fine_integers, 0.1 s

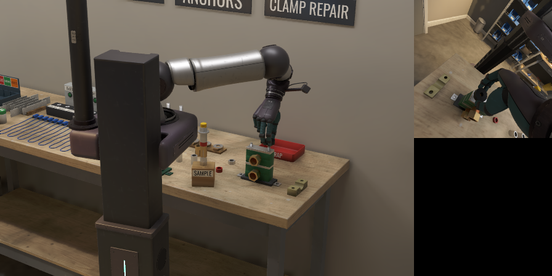R 481 -232 160, 0 0 -100, -99 16 0, 28, tips 15 24 124, 24 67 126, 7 67 125, -10 43 56, -22 41 51. Base. Camera -1503 -717 969, 88 31 -37, 34 -94 0
48059,-23188,15953,-20406,23871,-6,2789,1504,2432,12438,2382,6725,12569,669,6718,12498,-1007,4309,5590,-2163,4149,5085,0,0,0

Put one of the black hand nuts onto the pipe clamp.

48005,-23104,14874,-20404,23873,-5,1288,1504,3332,12238,2282,6225,12369,669,6318,12398,-1021,4339,5569,-2122,4148,5084,11,13,2
